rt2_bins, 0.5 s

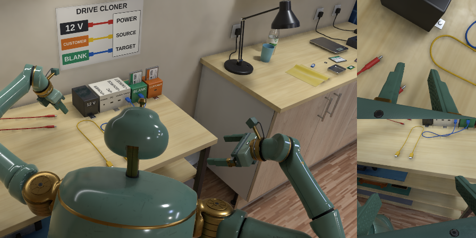R 359 -242 223, 41 76 -50, 91 -41 11, 110. L 640 376 84, 39 -28 -87, -50 -86 6, 36. Base. Camera -540 -116 938, 82 1 -57, 10 -99 12

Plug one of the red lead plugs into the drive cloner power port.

0 128 128 128 128 128 128 0 119 147 124 129 121 56 172 128 128 128
